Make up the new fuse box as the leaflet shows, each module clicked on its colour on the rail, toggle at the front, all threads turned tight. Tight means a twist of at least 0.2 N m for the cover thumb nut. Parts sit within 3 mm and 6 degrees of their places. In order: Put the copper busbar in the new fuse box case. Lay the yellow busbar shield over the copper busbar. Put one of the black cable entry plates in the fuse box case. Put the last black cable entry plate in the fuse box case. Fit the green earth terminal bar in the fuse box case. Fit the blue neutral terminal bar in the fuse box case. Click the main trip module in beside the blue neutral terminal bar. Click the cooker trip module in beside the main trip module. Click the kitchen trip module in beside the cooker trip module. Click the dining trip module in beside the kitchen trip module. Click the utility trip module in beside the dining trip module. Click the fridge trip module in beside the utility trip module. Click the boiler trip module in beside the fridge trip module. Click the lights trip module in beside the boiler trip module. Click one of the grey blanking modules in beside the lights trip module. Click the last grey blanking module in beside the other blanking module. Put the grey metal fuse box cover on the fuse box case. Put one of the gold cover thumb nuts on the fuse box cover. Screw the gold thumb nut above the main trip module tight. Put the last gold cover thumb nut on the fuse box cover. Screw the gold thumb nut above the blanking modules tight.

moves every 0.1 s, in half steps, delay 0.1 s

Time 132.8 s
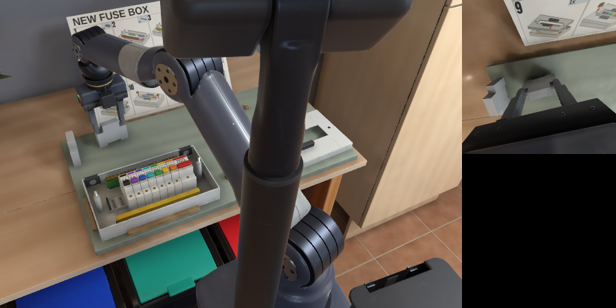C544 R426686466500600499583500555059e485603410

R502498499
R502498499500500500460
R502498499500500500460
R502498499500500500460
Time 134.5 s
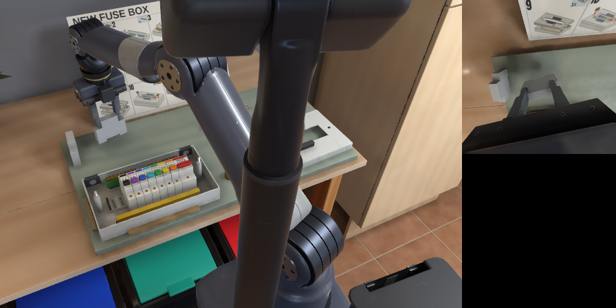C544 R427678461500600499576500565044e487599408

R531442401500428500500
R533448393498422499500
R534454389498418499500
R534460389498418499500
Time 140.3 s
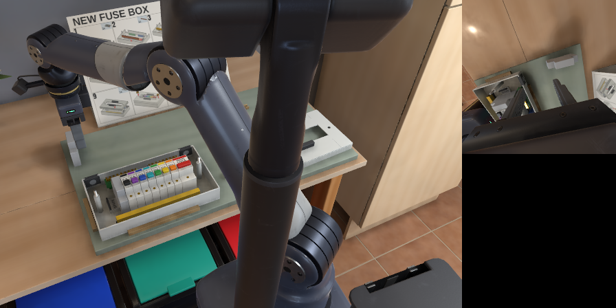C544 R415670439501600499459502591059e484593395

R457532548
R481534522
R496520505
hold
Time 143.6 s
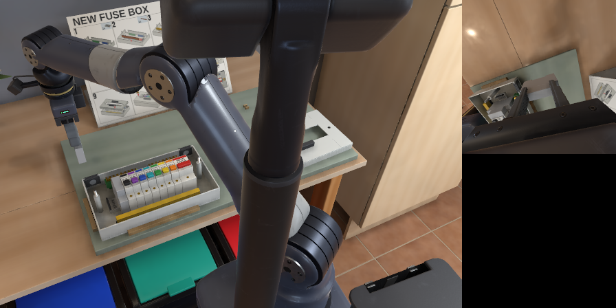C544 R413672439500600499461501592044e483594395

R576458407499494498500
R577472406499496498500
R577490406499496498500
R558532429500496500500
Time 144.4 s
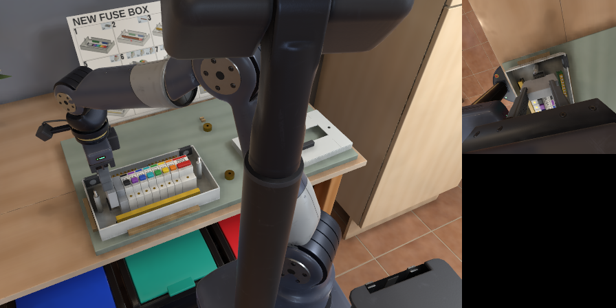C544 R437676408501600499456501590044e505576376

hold
R502498501
hold
R504500501
R506506502498498499500
R509512505
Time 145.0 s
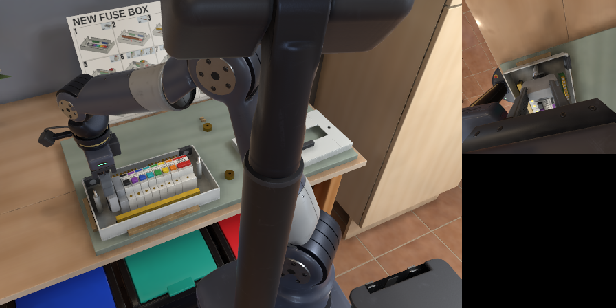C544 R438678408501600499456501590044e503577377

R507512504
R506508502
R504508501
R504508501
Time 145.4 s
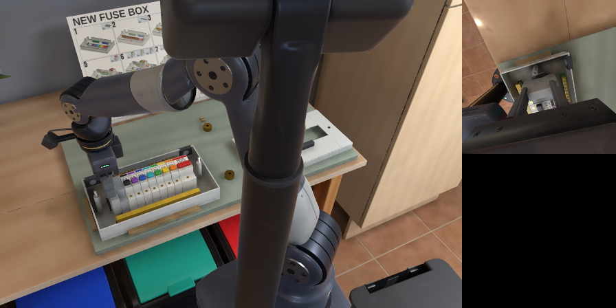C544 R438681409501600498455502589044e503577378

R504510501
R504512501
R504514501
R504518501
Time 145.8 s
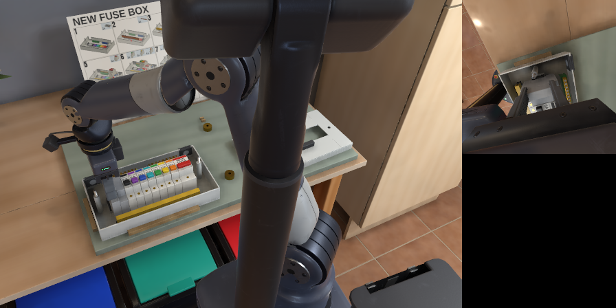C544 R438683409500600498456502590044e502577378

R504522499
R506526502
R504522501
hold
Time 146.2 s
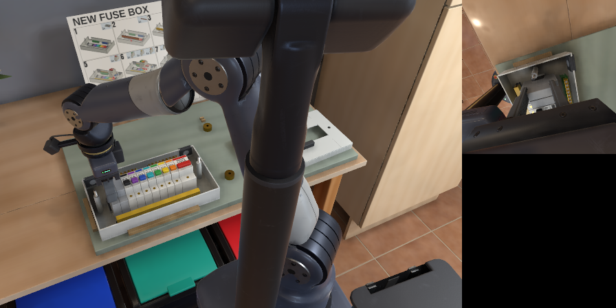C544 R438684409501600499456502590044e501578379

hold
R504510501
R502502501
R502500501
R502500501500498500510
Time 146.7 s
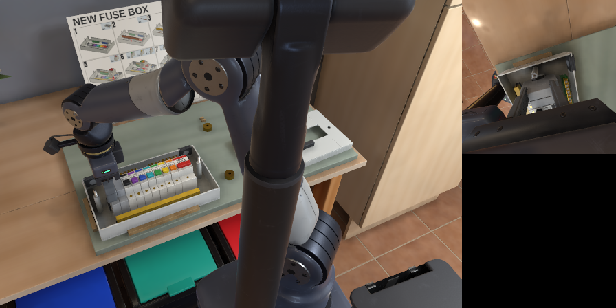C544 R438684409501600499456501590044e501578379

R502500501500498500509
hold
hold
R502496499
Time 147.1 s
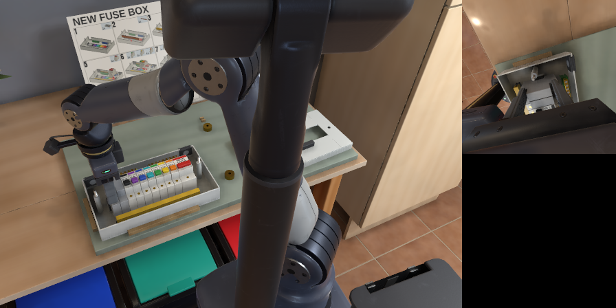C544 R438684409501600499455502589053e501578379

R502480499
R508464502
R535456516
R567460534
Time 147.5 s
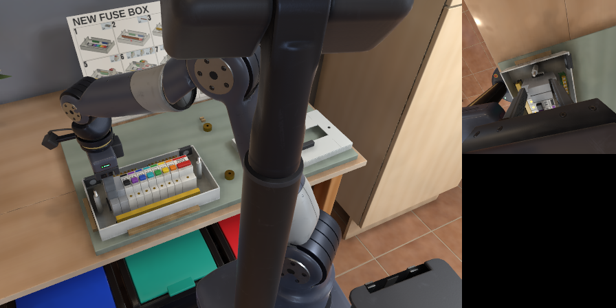C544 R439679409501600499455501589053e503577378

R593474547
R607488554500500500540
R613496555502498499540
R613500557502498499540
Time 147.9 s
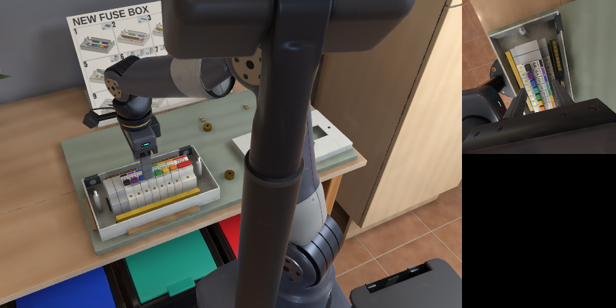C544 R459674420500600499455501589058e516572376

R613504557501500498538
R613506557501500498500
R615506558
R613508557501498498500
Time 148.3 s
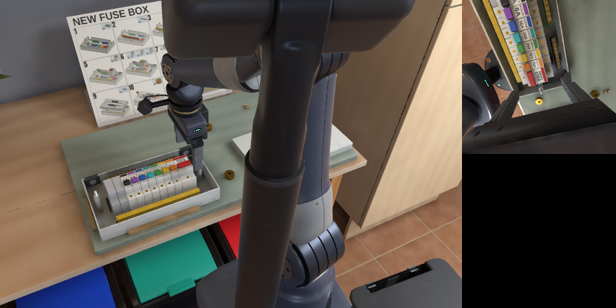C544 R484675432500600499454501589094e525570375

R615510558
R615510558
R613512557502498499500
R612514559
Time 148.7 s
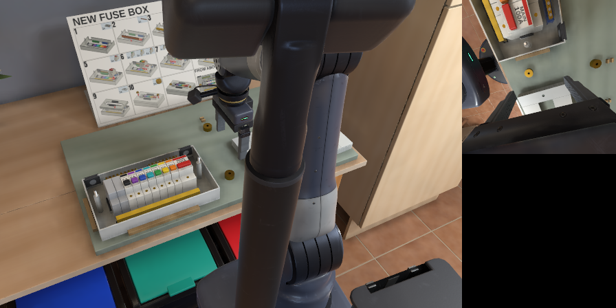C544 R505677443500600499454501589100e530570378

R612516559
R612518559
R609520556501498498500
R598522551
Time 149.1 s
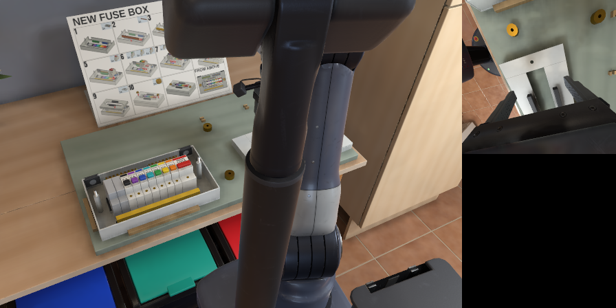C544 R529680455500600500453500588100e535572387

R576524539
R549522524
R523514513
hold
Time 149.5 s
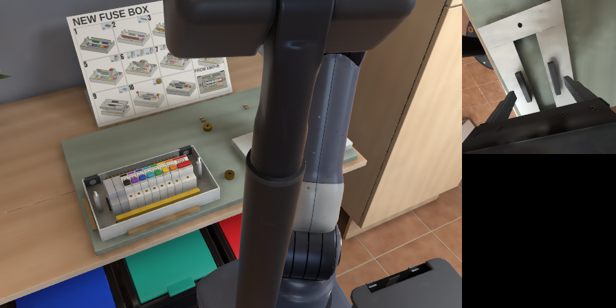C544 R546685464500600500452500588100e540576396

hold
hold
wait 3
R499500498
hold
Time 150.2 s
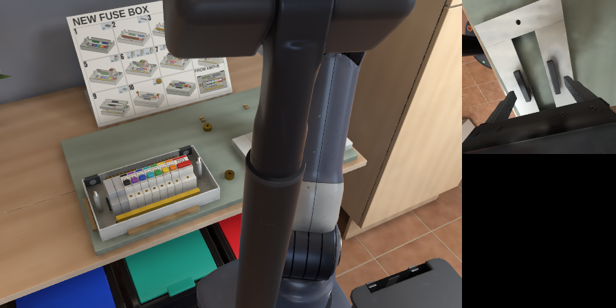C544 R546686464501600500452500588100e540576397

hold
hold
R501516498
R501532498499500502500
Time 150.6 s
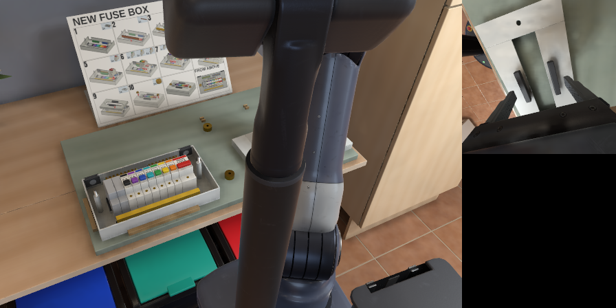C544 R546686464501600500452500588100e540576397

R501532498
R500520500
hold
hold
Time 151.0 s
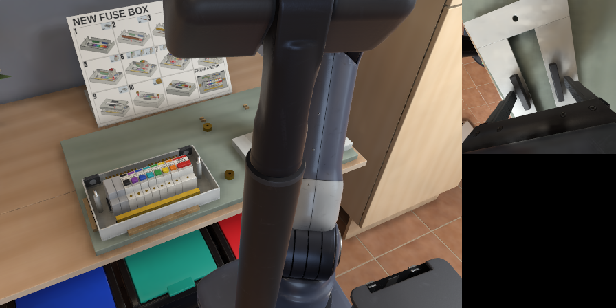C544 R546692464500600499452500588100e540577400

hold
R501500498500500500460
R501500498500500500460
R501500498500500500460
R500500500500500500460
